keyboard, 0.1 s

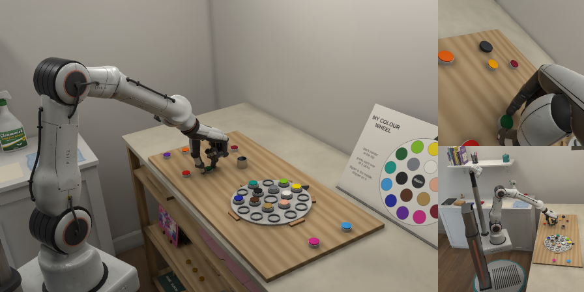R -91 766 1413, 0 100 0, 70 0 72, 13, tips 21 41 176, 22 90 178, 9 61 105, -14 57 94, -30 55 85. Base. Camera 805, -3 44 90, 100 7 0

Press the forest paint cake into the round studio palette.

> r3 x1 thumb 0 4 -1 index 0 -4 -1 middle 0 0 -3 ring 0 0 -2 little 1 0 -3
